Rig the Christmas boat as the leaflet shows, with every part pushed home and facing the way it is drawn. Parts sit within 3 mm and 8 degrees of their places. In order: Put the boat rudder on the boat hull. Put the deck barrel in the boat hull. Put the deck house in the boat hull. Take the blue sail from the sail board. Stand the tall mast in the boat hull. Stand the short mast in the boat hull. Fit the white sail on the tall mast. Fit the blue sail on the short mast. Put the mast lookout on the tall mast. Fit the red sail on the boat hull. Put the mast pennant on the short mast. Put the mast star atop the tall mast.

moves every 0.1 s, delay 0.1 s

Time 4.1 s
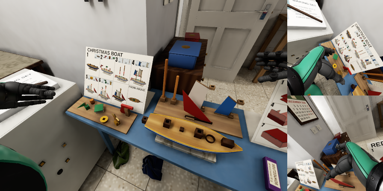C542 R579550327419532549548488587096t515488623i521606624m504606625r487607622l472604602e605582209 L417564323577549540561458433097t515512623i521394624m504394625r487393622l472396602e395591227 E519536

hold
R500497500e502495498 L500497500
R500490499e505484495 L500491499e503497504
R500482499e506473493 L499483499e505492506
R500476499501500500500e506466493 L499477499501500500500e503485506
R500472499e506465495 L500473499e500482508
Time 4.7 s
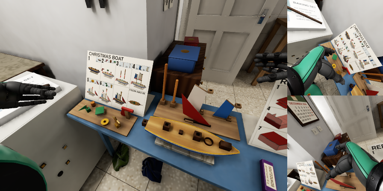C541 R579550329419532549548488587096t515488623i521606624m504606625r487607622l472604602e608581210 L418563325577549540561458433097t515512623i521394624m504394625r487393622l472396602e396595231 E519536

R499475499e504469496 L500475499e499482508
R500480500e502473497 L500479501e500482505
R500482501e500476497 L500482501e502483503
R500480500e501475498 L500481500e502483503
R500481500e501475498 L500481500e502483503
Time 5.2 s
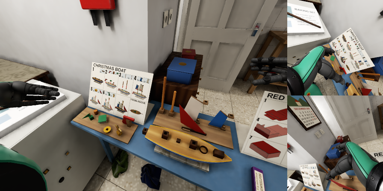C539 R581550333419532550548487587096t515488623i521606624m504606625r487607622l472604602e611577212 L420564330578549540561458433097t515512623i521394624m504394625r487393622l472396602e398598239 E519536

R501483500e500476498 L501482500e502483503
R501484500e500477498 L501483500499500500500e503484503
R500485501499500500500e500476497 L500484501e505484503
R500488501e500476497 L500487501e509486500
Re501485497 Le508493500
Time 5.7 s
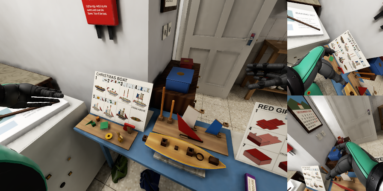C537 R582552337419532549548488587096t515488623i521606624m504606625r487607622l472604602e613576214 L421566333578549540561458433097t515512623i521394624m504394625r487393622l472396602e401601244 E519536

hold
hold
hold
hold
hold
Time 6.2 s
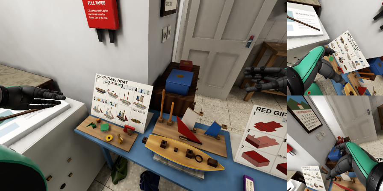C537 R582554337419532549548488587096t515488623i521606624m504606625r487607622l472604602e613574213 L421567334578549540561458433097t515512623i521394624m504394625r487393622l472396602e403601245 E519536

B498505495
R500499500 B495514486
B492524476
B490532469
B489536464
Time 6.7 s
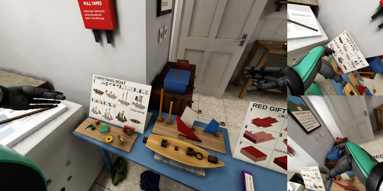C537 R582554337419532549548488587096t515488623i521606624m504606625r487607622l472604602e614574215 L421567334577549540561458433097t515512623i521394624m504394625r487393622l472396602e403601244 E519536

B489535464
B491531469
B493523477
B496513487
hold
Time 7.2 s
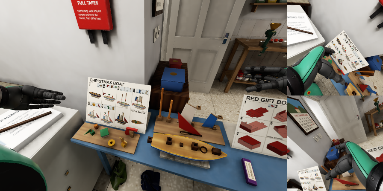C537 R583554337419533549548488587096t515488623i521606624m504606625r487607622l472604602e615574214 L421568334578549540561458433097t515512623i521394624m504394625r487393622l472396602e405601244 E519536

hold
hold
hold
hold
hold
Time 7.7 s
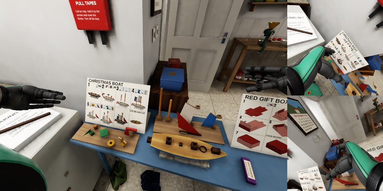C537 R582554337419532549548488587096t515488623i521606624m504606625r487607622l472604602e612574214 L421567334577549540561458433097t515512623i521394624m504394625r487393622l472396602e403601245 E519536

L502501502500501501500
L508503506501504502500
L514507512502508504500
L519512518503511506500e501501509
L525517522504514508500e502502512
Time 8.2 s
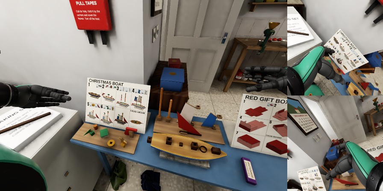C537 R582554337419532549548488587096t515488623i521606624m504606625r487607622l472604602e613574214 L425570337578552534557462427097t515512623i521394624m504394625r487393622l472396602e402601246 E519536

L531522524505517510500e502501512
L538527525506519512500e501500512
L543532523507521514500e501499513
L547537520507523515500e502500513
L548540516508523516500e502500513
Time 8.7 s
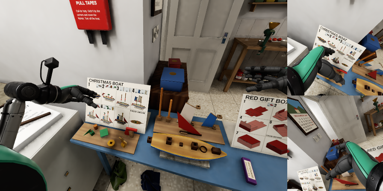C537 R582554337419533549548488587096t515488623i521606624m504606625r487607622l472604602e613574214 L445585349574566512533480408097t515512623i521394624m504394625r487393622l472396602e403601253 E519536

R500500500 L547543510508523517500e502499511
L545544505508523516500e502499510
L541542501508521515500e501499509
L535539497508519514500
L528533495507517512500
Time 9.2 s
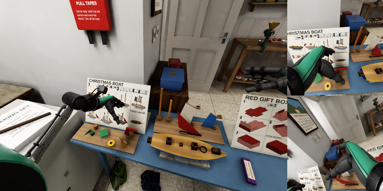C537 R582554337419532549548488587096t515488623i521606624m504606625r487607622l472604602e613574214 L468609352552585495494498400097t515512623i521394624m504394625r487393622l472396602e404600260 E519536

L522526494506513509500
L514519495504509506500
L507509497502505503500
L502502499
hold
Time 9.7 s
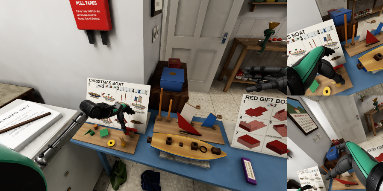C537 R582554337419532549548488587096t515488623i521606624m504606625r487607622l472604602e613574214 L476620350540591494476504403097t515512623i521394624m504394625r487393622l472396602e404600262 E519536

L500500500
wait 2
R499498500500500502500
R498494501501500506500
R496490502501501511500e499502501
R495485502501501516500e500501501
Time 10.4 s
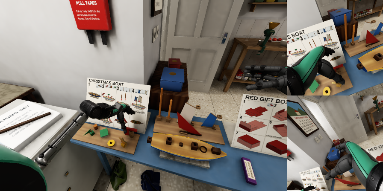C537 R582552338418527550549490587096t515488623i521606624m504606625r487607622l472604602e613575214 L476620350540591494476504403097t515512623i521394624m504394625r487393622l472396602e404600262 E519536

R495480502502500521500e499502502
R496476503503500526500e497504503
R498472503503500532500e496505504
R500470502502499537500e496507504
R504469501502498542500e496508505
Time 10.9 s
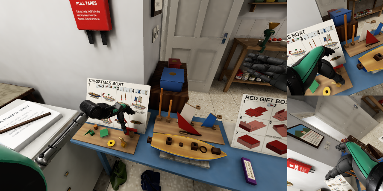C537 R580538339415483550549512586096t515488623i521606624m504606625r487607622l472604602e612576215 L476620350540591494476504403097t515512623i521394624m504394625r487393622l472396602e404600262 E519536

R510468501502498546500
R517469501501496551500
R523474501501494555500
R528481501501493558500
R533489501502492561500
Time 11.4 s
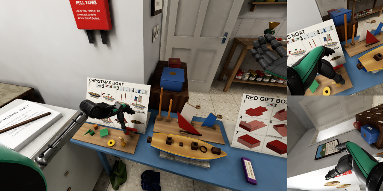C537 R590519340462419545514543589096t515488623i521606624m504606625r487607622l472604602e609580218 L476620350540591494476504403097t515512623i521394624m504394625r487393622l472396602e404600262 E519536

R536499502502491564500e490511508
R537512504503490566500e491510508
R535524506504490568500e491509508
R531537507504491570500e491509508
R524548507504492572500e490509508
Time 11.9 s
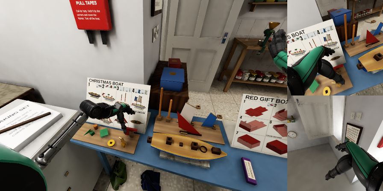C537 R613526342560432543454515588096t515488623i521606624m504606625r487607622l472604602e605585223 L476620350540591494476504403097t515512623i521394624m504394625r487393622l472396602e404600262 E519536

R517561506504495574500e490510507
R510573504503499575500e490509507
R502582501499504574500e491508504
R498583495494507568500e492507502
R497577488490508558500e494506497
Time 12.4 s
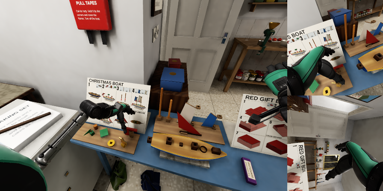C537 R621568343579544542480454587096t515488623i521606624m504606625r487607622l472604602e599590226 L476620350540591494476504403097t515512623i521394624m504394625r487393622l472396602e404600262 E519536

R499569483487506548500e497505494
R503560479486504540500e500503491
R506550476487502533500e501502488
R508540475490500528500
R509532476492499525500
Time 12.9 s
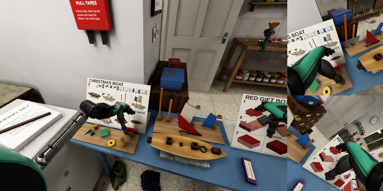C537 R620604332523595519519477595096t515488623i521606624m504606625r487607622l472604602e598593222 L476620350540591494476504403097t515512623i521394624m504394625r487393622l472396602e404600262 E519536

R509525476494499523500
R509518478497498520500
R508513480499498518500
R507508482500499517500
R506504484501499515500e502499491
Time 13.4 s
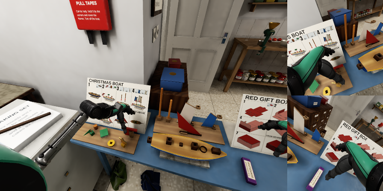C537 R622615320487598512522491597096t515488623i521606624m504606625r487607622l472604602e599593214 L476620350540591494476504403097t515512623i521394624m504394625r487393622l472396602e404600262 E519536

R505501486502499513500e503498491
R505500489503500511500e502498492
R505499491502500509500
R504498493502500506500
R503499495502500504500
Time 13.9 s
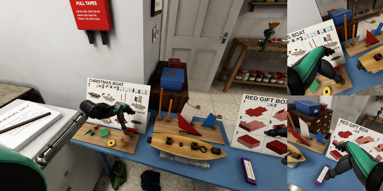C537 R625616313464592516523493597096t515488623i521606624m504606625r487607622l472604602e600592210 L476620350540591494476504403097t515512623i521394624m504394625r487393622l472396602e404600262 E519536

R501500497501500503500
hold
hold
R500499500 E499501
E491513
E478530
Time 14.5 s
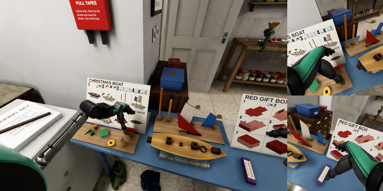C537 R625616312460590517523492597096t515488623i521606624m504606625r487607622l472604602e599593210 L476620350540591494476504403097t515512623i521394624m504394625r487393622l472396602e404600262 E519536

E469541
E474534
hold
hold
hold
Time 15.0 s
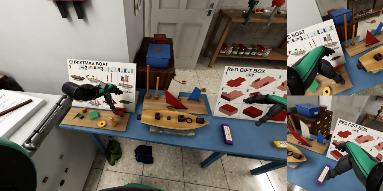C546 R614612328459590512512492599096t515488623i521606624m504606625r487607622l472604602e601589223 L462616348541591499488504401097t515512623i521394624m504394625r487393622l472396602e401596252 E512545

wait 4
Li499500500m500504500
Li498500500m500524497r500516501l500505502
Li496500500m501550480r500544493l502529507
Li495500500m502554456r502561465l506557491
Lm502532457r503546448l507557463
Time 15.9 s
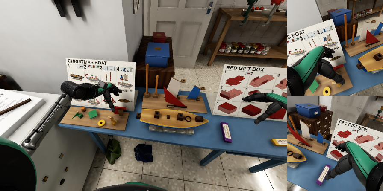C547 R614612329459590512511492599096t515488623i521606624m504606625r487607622l472604602e601589224 L461616348541591499488504401089t515512623i519394624m504423620r487415622l472406607e401596251 E512545

Lm501511475l504531455
Ll500506469
Lm500501495r500500496l500500490
L500500500t500499501i500502501m500500496r500499495l501499496
L499507504t500493501i500507501r500499496
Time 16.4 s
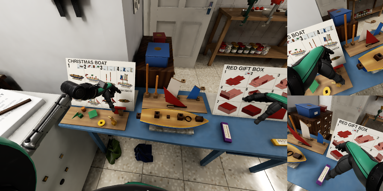C547 R614612329459590512511492599096t515488623i521606624m504606625r487607622l472604602e601589224 L461616348541591499488504401071t515512623i515396624m506456577r490461570l478461562e401596251 E512545

L497517509t500488502i500512501
L495525511t500486501i500512500l500500499
L495530512i500511500
L497528509500500500500i500511500
L498521506t500496499i500511500
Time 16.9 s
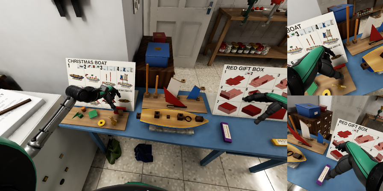C547 R614612329459590512511492599096t515488623i521606624m504606625r487607622l472604602e601589224 L460626353541591498488504401048t515497626i515412626m506456574r490460566l479461560e402597252 E512545

L498512503t500491500i500511500
L499506501t500489500i500505500
Lt500490500i500504500
Lt500496500i500501500
L500500500t500496499i500509498m500500499r500500499
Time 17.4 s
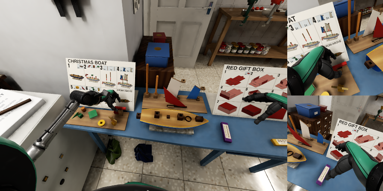C547 R614612329459590512511492599096t515488623i521606624m504606625r487607622l472604602e601589224 L459633354541591498488504401030t515486625i515425626m506456574r490460566l479461560e404598253 E512545

Lt500501500i500501500m500500501r499500500
Lt500496500i500501500m500500501r500500501
L500505500500501500500t500496500i500503500r500500501
L500512500t500495500
L500513500t500495500
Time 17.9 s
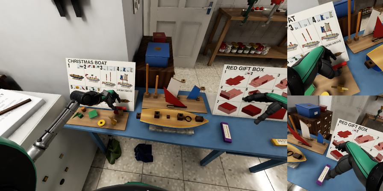C547 R614612329459590512511492599096t515488623i521606624m504606625r487607622l472604602e601589224 L459633354541591498488504401025t515482625i516428625m506457574r490460566l479461560e404598253 E512545

L500511500t500495500i500503500
L500506500t499495500
Lt499495500i499503501
Lt500495500i500503500
Lt500495500i500505500
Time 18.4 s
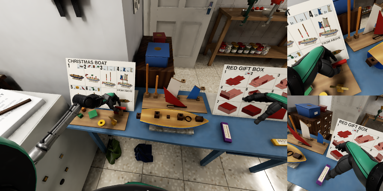C547 R614612329459590512511492599096t515488623i521606624m504606625r487607622l472604602e601589224 L459639355541591498487504401014t515473624i516434625m506456574r490460566l479461560e404599252 E512545

Lt500495500i500506500
Lt500496500
Lt500495500i500506500
Lt500495500i501506500
Lt500499499i500503499
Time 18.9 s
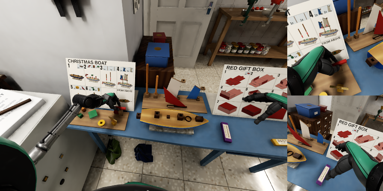C547 R614612329459590512511492599096t515488623i521606624m504606625r487607622l472604602e601589224 L459639354541591498487504401003t515467625i516441626m506456575r490460566l479461560e404599252 E512545

Lt501493498i502508497m500500498r500500498l500500499
Lt501488496i502512495m500500497r500500497l501500497
Lt501486495i502513495m500500497r500500497
Lm500500497r500500497l501500497
L500494500m500500497r500500497
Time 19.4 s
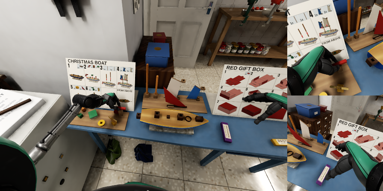C547 R614612329459590512511492599096t515488623i521606624m504606625r487607622l472604602e601589224 L459639354541591498487504401000t515465624i516443625m506456572r490460564l479461557e404599252 E512545

L500487500m500500497r500500497l500500498
L500479500t502487496m500500497r500500497l500500498
L501472499
L509467496m500500497r500499497l500499498
L520466491
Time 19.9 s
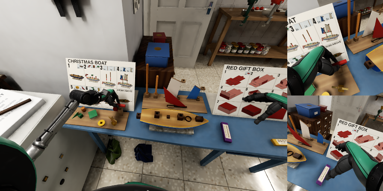C547 R614612329459590512511492599096t515488623i521606624m504606625r487607622l472604602e601589224 L459630354541591498487504401000t515465624i516443625m506456568r490460560l479461554e403598253 E512545

L533477485m500500497l500499498
L543492480499499499500m500500497r500499499
L544502479
L540508481
L529512486m500499499r499499499l500499499
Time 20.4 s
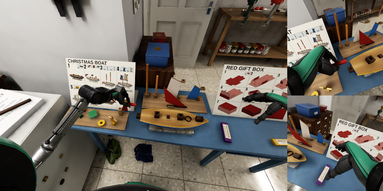C547 R614612329459590512511492599096t515488623i521606624m504606625r487607622l472604602e601589224 L477621346541591498488503401001t515465624i516443625m506456564r490459557l478459551e409601253 E512545

L518513492
L509510496
L504505497
L501502499
hold
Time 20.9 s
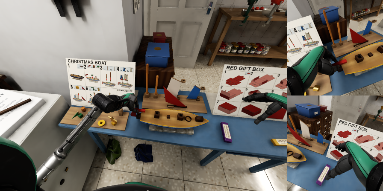C547 R614612329459590512511492599096t515488623i521606624m504606625r487607622l472604602e601589224 L486627341541591498488503401002t515465624i516443625m506455563r490458556l478458551e414604251 E512545

hold
hold
L500501500500498501500
L499503500500497501500
L500505500500497501500
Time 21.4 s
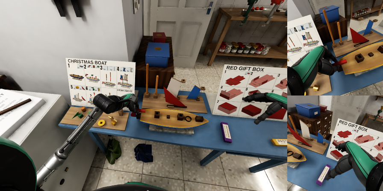C547 R614612329459590512511492599096t515488623i521606624m504606625r487607622l472604602e601589224 L487627342541591498489503401002t515465624i516443625m506455563r490458556l478458551e415604251 E512545

L500505501500497501500
L500505500
L500505500
L500505500
L500505500
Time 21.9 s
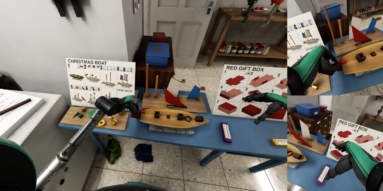C547 R614612329459590512511492599096t515488623i521606624m504606625r487607622l472604602e601589224 L486630342540592500493503400002t515465624i516443625m506455563r490458556l478458551e416605249 E512545

L500505500
L500505500
L499505500
L499505500
L499505500
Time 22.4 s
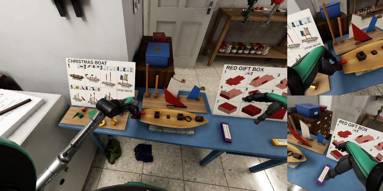C547 R614612329459590512511492599096t515488623i521606624m504606625r487607622l472604602e601589224 L486633342540592500493503400002t515465624i516443625m506455563r490458556l478458551e416605249 E512545

L500505500
L500505500
L500505500
L500504500
L500500500
